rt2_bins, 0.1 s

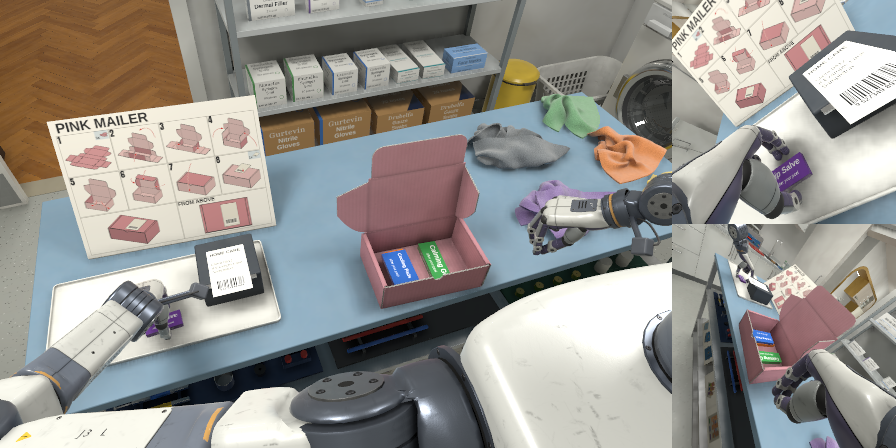R 446 -247 141, 10 14 -99, 60 78 17, 0, tips 15 41 124, 24 50 125, 6 50 125, -10 41 60, -22 40 55. L 516 484 18, 0 0 -100, -99 -17 0, 51, tips 15 -13 124, 24 -80 125, 7 -79 125, -10 -40 65, -21 -39 59. Base. Camera -34 267 833, 66 -15 -74, -21 -98 1

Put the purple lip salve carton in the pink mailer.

0 128 128 128 128 128 128 255 128 128 128 128 128 128 128 128 128 128 128 128 128 128 128 128 128 128 128 128 128 181 128 126 128 128 130 128 128 130 128 128 128 127 128 128 128 128 128 128
